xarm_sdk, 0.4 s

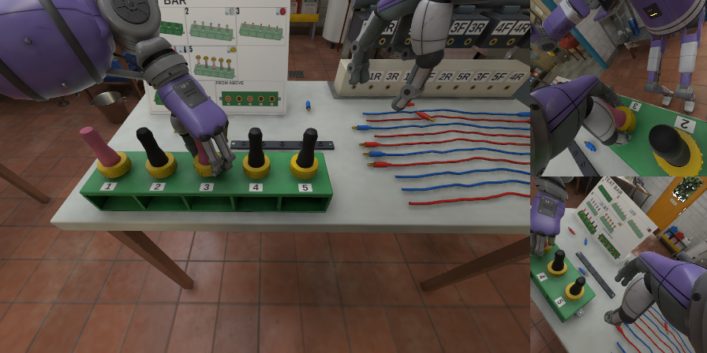R 465 -150 1036, 0 0 -100, 93 37 0, 59, tips 15 10 124, 24 84 125, 6 84 125, -10 40 66. L 465 106 895, 0 0 -100, 61 79 0, 44, tips 16 -16 124, 24 -74 125, 6 -76 125, -10 -43 55. Base. Head 0 50. Camera 198 0 1169, 64 0 -77, 0 -100 0
right.set_servo_cartesian([464.9, -150.4, 1036.2, -179.9, 0.1, 111.9])
right.set_gripper_position(525)
right.move_thumb(15.1, 9.7, 124.2)
right.move_index(24.1, 84.0, 124.9)
right.move_middle(6.5, 83.9, 125.2)
right.move_ring(-9.9, 40.1, 65.9)
left.set_servo_cartesian([465.0, 106.4, 895.2, -179.7, -0.1, 142.6])
left.set_gripper_position(390)
left.move_thumb(15.6, -15.9, 124.3)
left.move_index(24.0, -74.3, 125.3)
left.move_middle(6.4, -75.5, 125.0)
left.move_ring(-9.9, -42.8, 55.4)
base.move(0.0, 0.0, 0.0)
head.move(0.0, 50.1)

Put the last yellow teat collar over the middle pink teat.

right.set_servo_cartesian([464.8, -150.7, 1036.1, -179.9, 0.1, 111.9])
right.set_gripper_position(529)
right.move_thumb(15.2, 9.6, 124.2)
right.move_middle(6.5, 84.4, 125.2)
right.move_ring(-10.4, 40.6, 65.5)
left.set_servo_cartesian([465.1, 105.7, 895.2, -180.1, -0.3, 142.7])
left.set_gripper_position(430)
left.move_thumb(15.8, -13.2, 124.3)
left.move_index(23.9, -77.1, 125.1)
left.move_middle(6.4, -78.1, 125.0)
left.move_ring(-9.9, -42.4, 55.7)
